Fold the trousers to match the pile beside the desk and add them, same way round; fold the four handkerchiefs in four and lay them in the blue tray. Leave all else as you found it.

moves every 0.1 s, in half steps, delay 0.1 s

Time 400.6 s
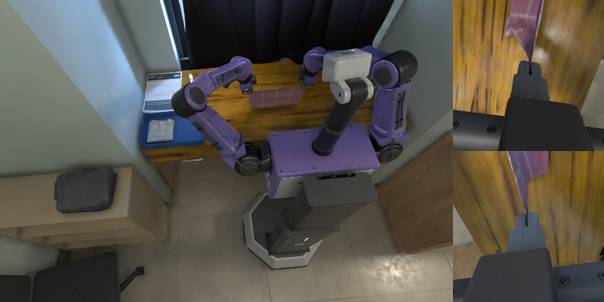C562 R587747465502598521493479597002e621647393 L522747460522595522508521403001e467663383

R506564426508500501500e496492475 L504562425e494490468
R505564428e494496485 L506562426504500501500e501490479
R505564428e488500492 L505564428
R504564430e485502495 L504566430
R506564430e481504500 L504566430
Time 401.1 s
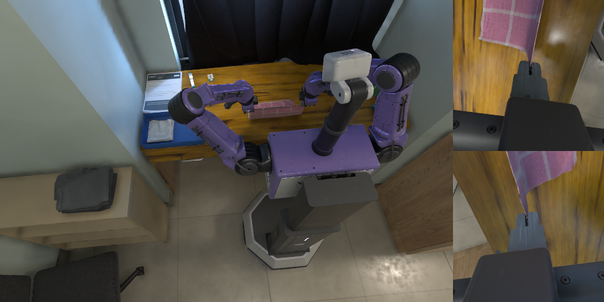C562 R588762447502597526493474596002e619645388 L524762442522594527508526404001e466661377

R506562432e477506501 L506560432
R504544451e481506500 L504542451
Re489504501
hold
hold
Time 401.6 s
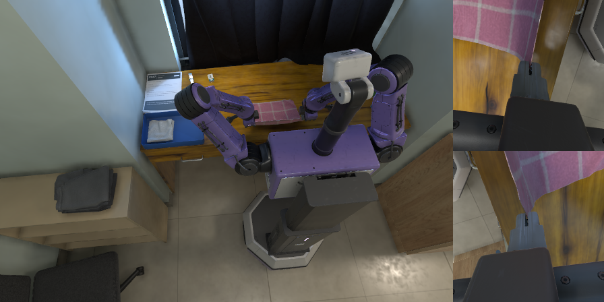C562 R589770438502597526493474596002e616646388 L524770433522594527508526404001e472657378

R500500500
hold
R499498515494500500500 L499498515494500500500
R498496539479500499500 L497498541481500500500
R497496566467500498500 L495498566467500498500
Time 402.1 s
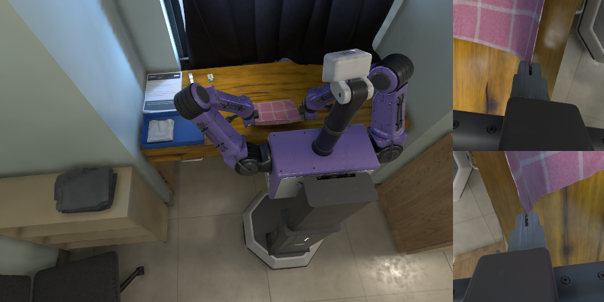C562 R588769440502598522492478597002e619647393 L524770435522595524508522403001e469660380

R498498582459500497500 L495498578459500497500
R499502584461500498500 L496500581459500497500
R500508582465500499500 L499504580463500496500
R501514580469500498500 L499512578468500496500
R498518582472500497500 L496516581470500496500
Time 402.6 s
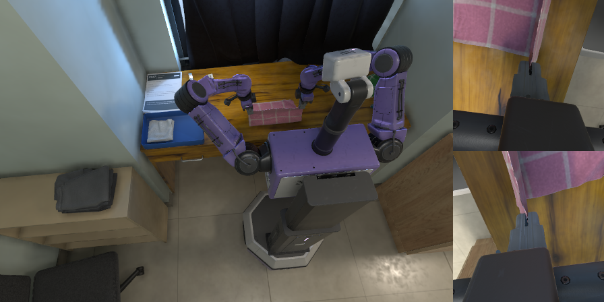C562 R588770456503600496492504600002e630657412 L523770451524597498508496400001e467670393

R497526579472500497500 L496526581472500497500
R496538575473500498500 L496538575475500498500
R498548569475500498500 L496548568477500499500
R498552565477500499500 L496552564479500499500
R498550556482500498500 L496550556482500498500
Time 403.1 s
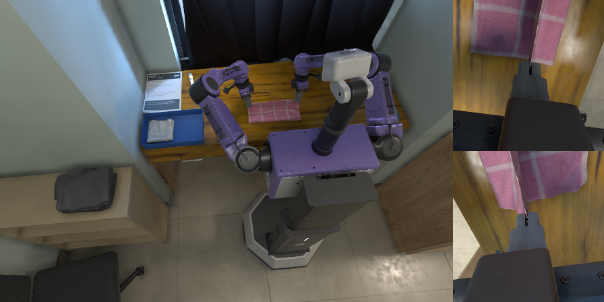C562 R587777472505597476492525597002e628677428 L522777467526594478507476403001e476683411

R498548544486500497500 L498546544485500499500
R500546532492500499500 L498542531490498499500
R500544525494500500500 L499540523494498500500
R501542523494500500500 L497538520494500500500
R500542525492500499500 L497538522494500500500
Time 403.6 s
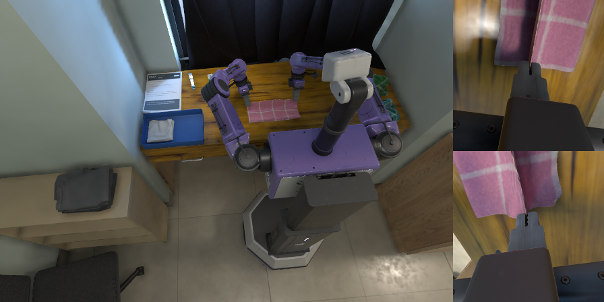C562 R587787480506594466492534594002e623696435 L522787475527591469508466406001e485696420

R499536521 L498532518494500500500
L498520512
L499508504
R501500498
hold
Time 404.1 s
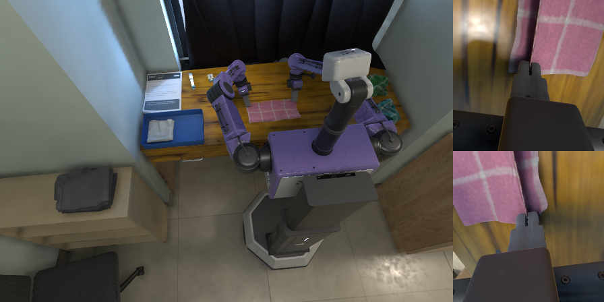C562 R586793484506593464493537593002e619708436 L522792478527590467507463407001e489704424

L500500500
R502500501498500499522 L500500500498500499522
hold
L500498500
R498498499
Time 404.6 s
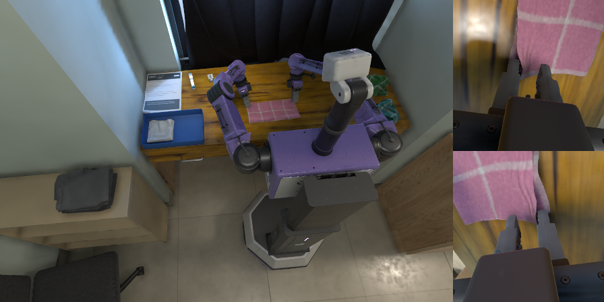C562 R587793484506593463493537592024e619708436 L522792478527590466507463407023e490704424

hold
hold
R499498502503500499500 L500498500502500501500
R500498513508500501500 L498498512508500503500
R501496523516500501500 L494496523516500503500
R501498534520500503500 L493496534520500503500
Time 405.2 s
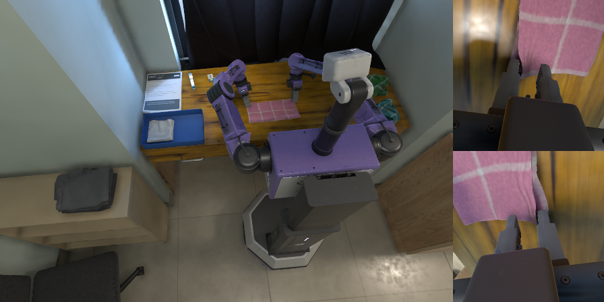C562 R586792485506594465493535593024e619708436 L521792479527591468508465407023e489704424

R501494536525500502506 L491492535525500502506
R503478528527500501500 L491478528529500501500
R506458519531500502500 L488460517531500502500
R510442509535500503500 L487444508535500503500e449432462
R513440504535502503540 L489440503533498502512e453434459
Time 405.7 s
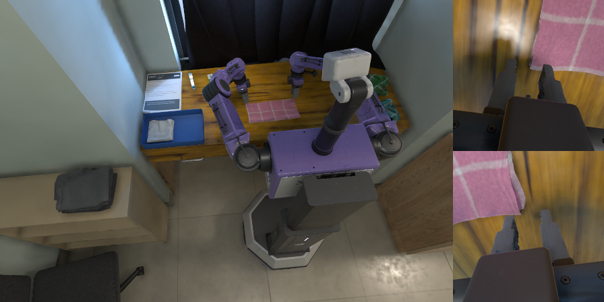C562 R587788491505599484492516598030e621698435 L519788485525596486508484402029e486698421

R525452494525514502540 L495456496522490503500
R538468487513530500520 L498478493509480503500
R550478483504542499500 L501496490501474504500
R553484480500546500500 L503502491497470503500
R554484478500546500500 L504502489496470505500
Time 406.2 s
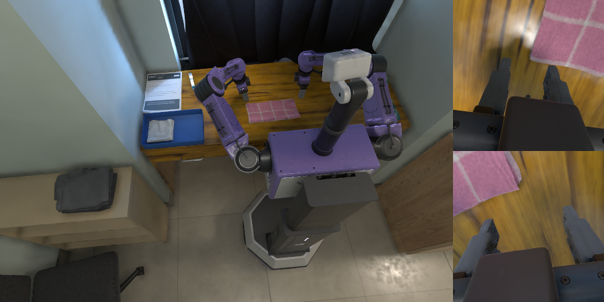C562 R594780489503600498509502600080e627680430 L518781484523597501519496402041e480687415

R552484477500546500500 L503500486496470505500
R552482477501546498500 L503502486496470505500
R554484478501546498500 L502500488497470503500
R553484480501546498500 L502502488497470503500
R553484480500546500500 L502500488497470503500
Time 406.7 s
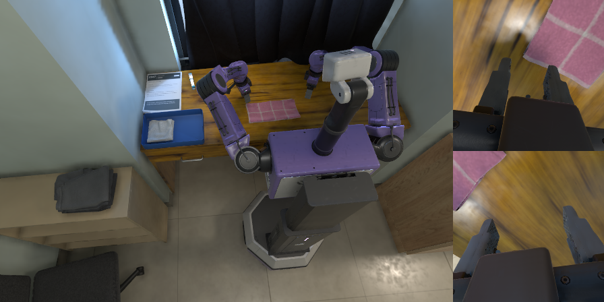C562 R606776484502600497546501589080e632670424 L519781481519598503543494410041e483681414

R553482480500546500500 L503502486494468504500
R554482478500546500500 L503500486494468504500
R552484477500546500500e522472478 L503502486496470505500
R554484478501546498500 L502502488496470505500
R552484477501546498500 L502500488497470503500
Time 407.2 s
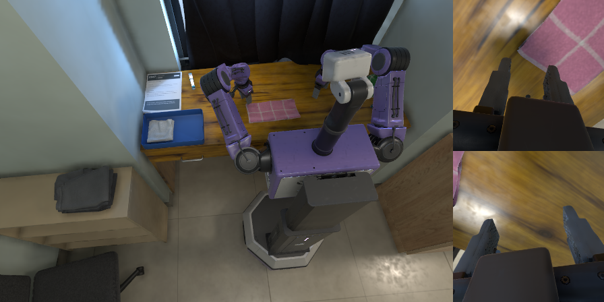C562 R617773480501600497571501571080e635665420 L519782478516599504561494421041e486678413

R554484478501546498500 L502500488497470503500
R553482480500546500500 L503500486497470503500
R551482479500546500500 L503502486496470505500
R554484478500546500500 L503502486496468505500
R554484478501546498500 L503502486496470505500
